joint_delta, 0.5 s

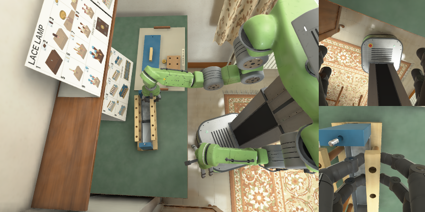R joints 13 -18 77 53 131 136 -51, 525 -287 132, 10 1 -99, -97 21 -10, 15, tips 18 -14 146, 18 17 146, -18 17 146, -18 -15 146. L joints -16 -55 94 80 105 165 -149, 374 120 177, 1 0 -100, 0 -100 0, 126, tips 18 74 147, 18 -74 147, -18 -74 147, -18 74 147. Torso joints 750. Base. Camera 514 168 1213, -2 -34 -94, -96 27 -8

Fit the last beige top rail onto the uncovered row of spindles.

R503503485501515485510485t500524487i500465480m500465480r500533481 L500502500497500500500500 B500500500
